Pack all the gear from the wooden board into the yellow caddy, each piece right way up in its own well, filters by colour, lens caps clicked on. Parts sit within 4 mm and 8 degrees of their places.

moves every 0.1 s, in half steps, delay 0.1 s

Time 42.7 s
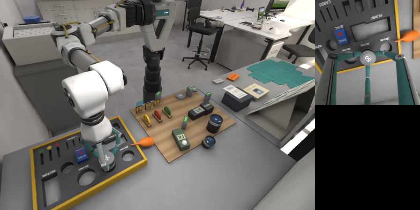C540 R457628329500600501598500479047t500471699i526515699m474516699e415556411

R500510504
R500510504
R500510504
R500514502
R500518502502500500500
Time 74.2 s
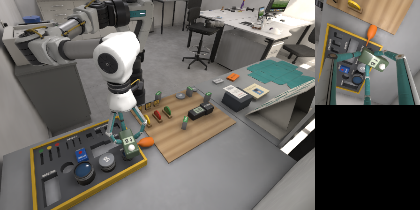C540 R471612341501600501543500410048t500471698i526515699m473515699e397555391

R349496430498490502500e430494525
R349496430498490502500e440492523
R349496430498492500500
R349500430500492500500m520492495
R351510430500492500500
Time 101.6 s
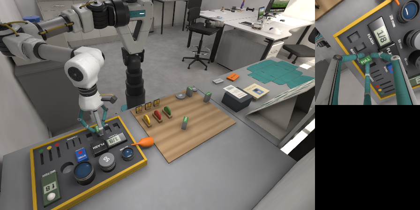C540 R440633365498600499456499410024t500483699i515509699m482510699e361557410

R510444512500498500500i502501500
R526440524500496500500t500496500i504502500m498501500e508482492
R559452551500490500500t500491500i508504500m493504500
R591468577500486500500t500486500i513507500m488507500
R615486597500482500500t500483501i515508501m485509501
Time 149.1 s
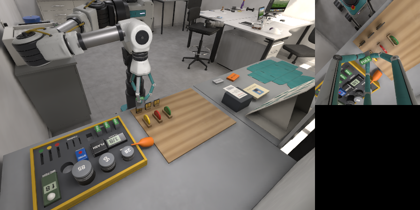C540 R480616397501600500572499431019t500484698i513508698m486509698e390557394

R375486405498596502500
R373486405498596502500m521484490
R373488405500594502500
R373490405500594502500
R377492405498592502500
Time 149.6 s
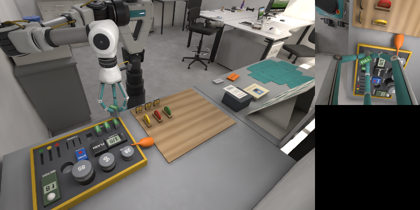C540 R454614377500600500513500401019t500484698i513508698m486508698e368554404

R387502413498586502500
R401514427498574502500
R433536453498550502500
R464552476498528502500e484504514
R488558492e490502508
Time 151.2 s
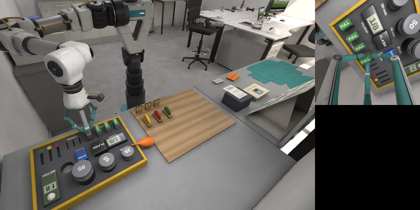C540 R431627359498600499455498411019t500484698i513508698m486508698e357554413

R502510504
R502510502
R502512502
R502512502i480486491m522483489
R500512504
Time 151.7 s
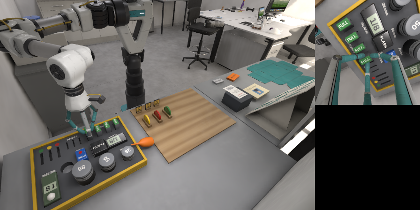C540 R431630359498600499455498411019t500484698i513508698m486508698e357554413

R500510504
R500510504
R500510502
hold
R502502502
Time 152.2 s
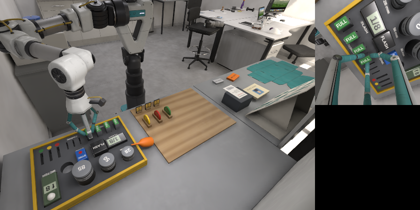C540 R431633359498600499455498411019t500484698i513507698m486508698e357555413

hold
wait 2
Rt500509497i490493496m511492495
R500494504t500499500i500500501m500500501
Ri501500500m499500500
R500492504t500499500i501501500m499501500
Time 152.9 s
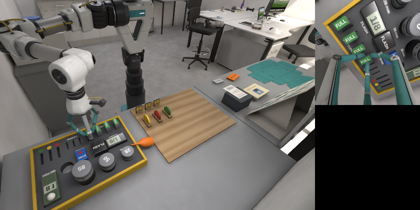C540 R431633359498600499455498411022t500482698i514508699m484509699e357555413

R500476502t500499500i501501499m499501499
R502460504500496500500
R508446510500480500500
R516446520500460500500i502501500
R526458530500436500500t500499501i503501501m499500501
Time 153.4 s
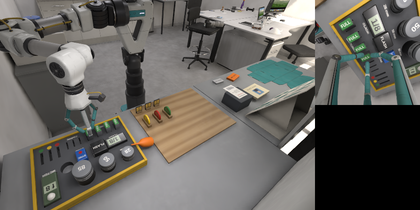C540 R432627360498600498460498408025t500481699i515509698m483510698e357554413

R532472538500420500500t500498501i503501501m499501501
R534484540500412500500i502501501m499501501
R536492542500408500500t500502500i498499500m502499500
R536496542500408500500t500505500i496498500m504498500
R536498542500408500500m504498500e504498496
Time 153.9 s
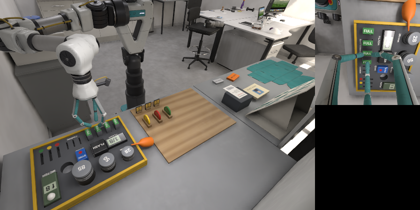C540 R438623367500600498516498401026t500481699i517510699m483510699e358554412

R536498542500408500500t500503499i496498499m504498499e506496494
R536498542500406500500t500509497i488493496m512493496
R536498542502406500500t500502499i497498499m503498499
R536498542502406500500t500506499i493496498m507496498
R536498542500408500500t500495502i507504503m494504503
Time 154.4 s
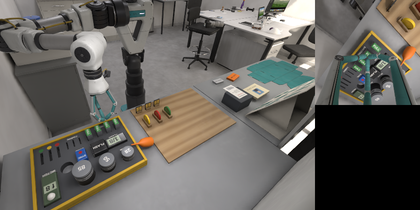C540 R446623374501600498573498432007t500489698i508504697m492505697e360554411

R536498542500408500500
R536496542500408500500m494503502
R536496542500406500500
R538498542500406500500m499500500
R536498542500406500500e522498486
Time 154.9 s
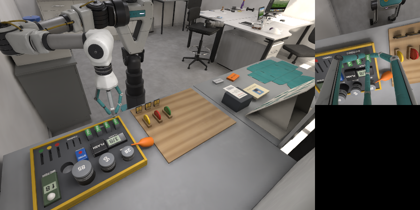C540 R453623382502600499600498491018t500485699i514508700m487508699e363555408

R536498542500408500500
R536498542500408500500
R536498542500408502500
R536498542500406502500
R538498542500406502500
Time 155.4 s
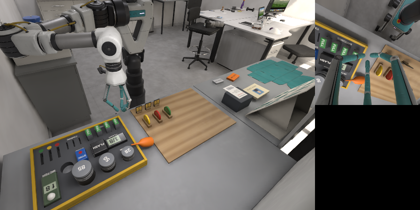C540 R461623391501600500580499559018t500485699i514508700m487508700e370556403

R538498542500406500500
R536498542500408500500
R536498542498408500500
R536498542498408500500e530502484
R536498542498406500500
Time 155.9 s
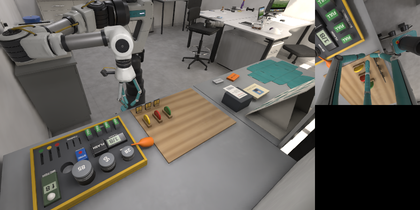C540 R468623398501600501533499594018t500485699i514508700m487508700e376558400

R538498544500406500500
R536500542500406500500
R536508542500408500500
R534518540498412500500
R526530532498434500500
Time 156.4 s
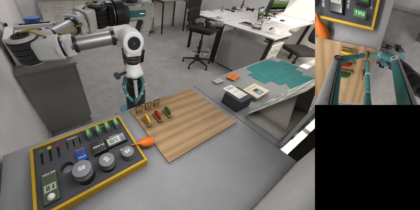C540 R476625407500600500463500593018t500485699i514508700m487508700e386560395

R518538522500456498500
R508532512
hold
R502506504
hold
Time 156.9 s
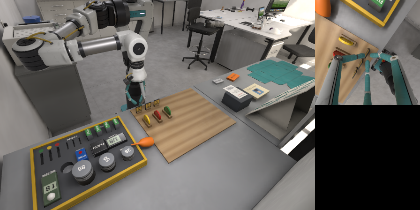C540 R478630409501600501446500584018t500485699i514508700m487508700e388563395

hold
hold
R500512502
R498528502t500502500i497498500m502499500
R498540502t500504500i495497500m504497500
R500542502t500505500i495497500m504497500
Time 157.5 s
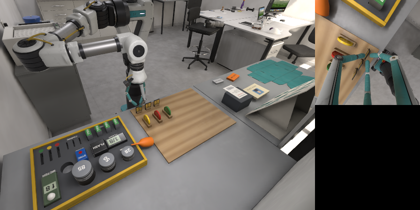C540 R478633409501600501446500584015t500486699i512507700m488507700e388564395

R500530502t500504500i495497500m504498500
Rt500504500i495497500m505498500
Rt500499500i495497500m505498500
Rt500499500i500500499m504497500
Rt500506498i493495497m506496497
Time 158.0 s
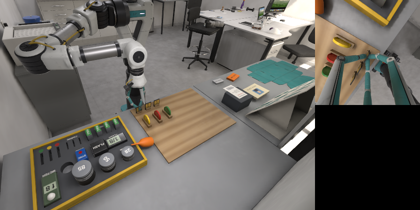C540 R478638409501600501446500584004t500489700i506504700m494504700e387567396

Rt500519493i478487489m521488489
Rt500530486i465479479m533480479
Rt500532484i461477475m538478476
Rt500531485m537478476
hold
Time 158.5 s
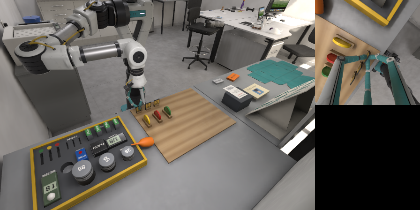C540 R478638409501600501446500584000t500493698i503503699m497503699e387567396

R500488502
R500472502e498478498
R496450498498504500500
R488428490498510500500
R468420470500526502500
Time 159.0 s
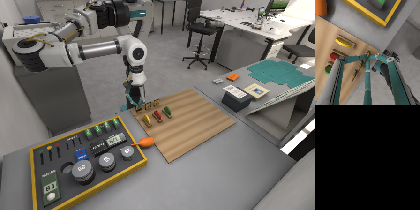C540 R478633409501600500447500585000t500493698i503503699m497503698e387564396

R437420443500550502500
R413434419502570502500
R397452405502584500500
R389470397500590500500
R387480395500592500500
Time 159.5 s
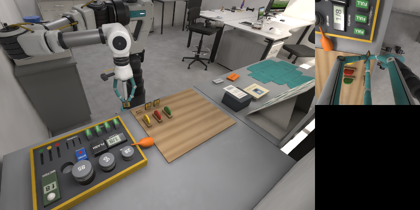C540 R463620395501600501485499599000t500493698i503503699m497503699e374556401

R387484393500592502500
R387486393500592502500
R387488393500592502500
R387490393500592502500
R391494397498590502500
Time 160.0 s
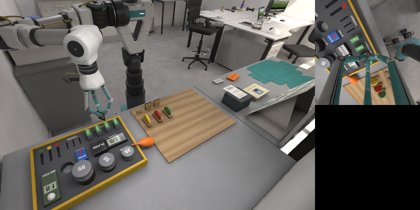C540 R440618372501600501548499588000t500493698i503503699m497503699e358552412

R399504405498582502500
R419520427498566502500e480490518
R447538455498542502500e488498512
R474552478498522500500
R490556492
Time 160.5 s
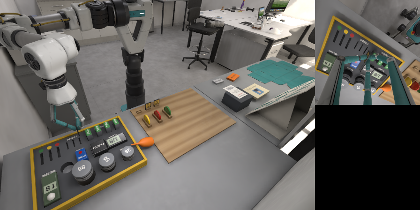C540 R423622356501600501583499556000t500493698i503503699m497503699e353551417

R498546500
hold
R502510504
hold
hold
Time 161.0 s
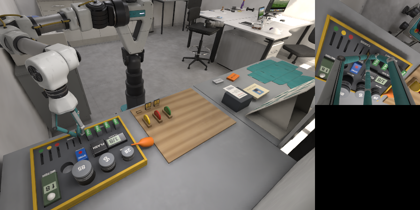C540 R422629356501600500584499554000t500493698i503503699m497503699e353552417

hold
R500498502
R500500502502500498500
R498504500506498496500
R498508500506498494500
R500510500
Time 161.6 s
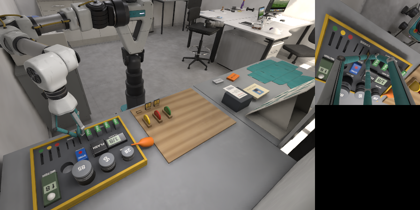C540 R422630356502600502584497554000t500493698i503503699m497503699e353552417

R500512502502500496500
R502512502502500498500
R500512502
R500510502
R500510504
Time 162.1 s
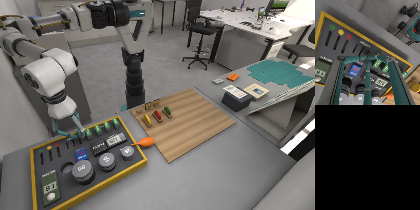C540 R422633355504600504584494554000t500493698i503503699m497503699e353553417

R502510504
R502512504
R502512502
R500512502
R500510502
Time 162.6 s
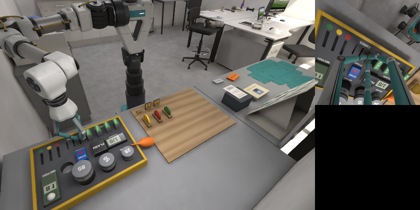C540 R422636356504600504584494554000t500493698i503503699m497503699e353554417

R500506504
hold
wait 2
Rt500523490i471482483m528483484
R502496502t500508497i490494495m510494495
Rt500499500i501500500m499500500
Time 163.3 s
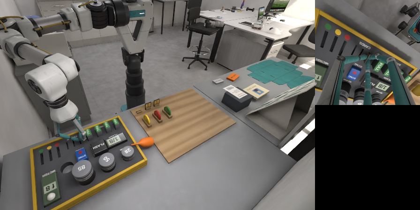C540 R422637356504600504584494554000t500493698i504504699m496504699e353554417

Rt500499500i501500500m499500500
Rt500499500i501500500m499500500
R500494502t500499500i501501500m499500500
R500478502t500497500i502501500m498501500
R500458502t500498499
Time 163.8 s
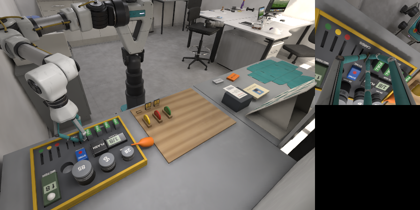C540 R422637356504600504584494554005t500489698i506505699m494505699e353554417

R502440504t500499500i503501500m497501500
R506432510500496500500t500498501i505502500m495502500
R528436530500482500500t500497501i506502500m495502500
R557448553498462500500t500498501
R589466581498442502500t500499501
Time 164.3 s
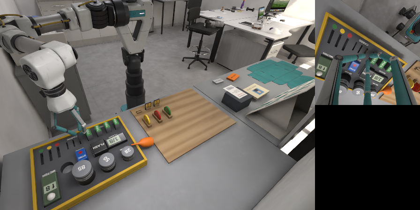C540 R424626358504600504581494559016t500486699i512508699m488508699e353552417

R609480599498428502500m499500500e532504470
R621490611498422502500t500499500e542504462
R625494617498418500500e554510455
R627498619498418500500e565514449
R627500619498416500500
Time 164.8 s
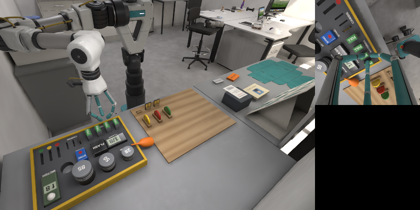C540 R447623377501600503542497591019t500484699i513508699m487508699e360553411

R625500619498416500500
R625500619498416500500
R625500619498416498500
R625504617498418498500
R617510611498422498500e623524455
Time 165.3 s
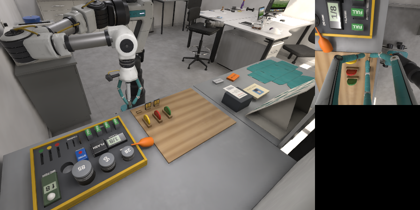C540 R472623401499600501484499599019t500484699i513508699m487508699e379557398

R605520599498432498500e616524465
R575530573500450498500
R547538545500470498500
R520530522
R508518510500494498500
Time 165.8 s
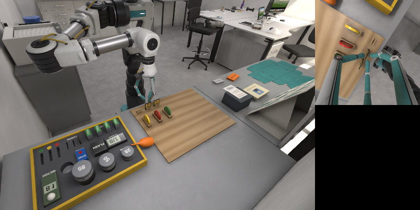C540 R490629416500600500448500585019t500484699i513508699m487508699e402563391

hold
hold
hold
hold
R498512502
R496528504500498500500t500503500i498498500m502499500
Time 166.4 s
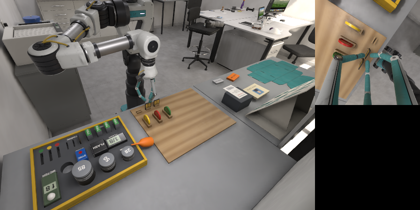C540 R490631416501600500446500584019t500484699i513508699m487508699e402565391

R496540504t500505500i496497500m504498500
R498542502t500505500m504498500
R500530502t500505500i496498500m504498500
Rt500505500i496498500m504498500
Rt500501500i496498500m504497500
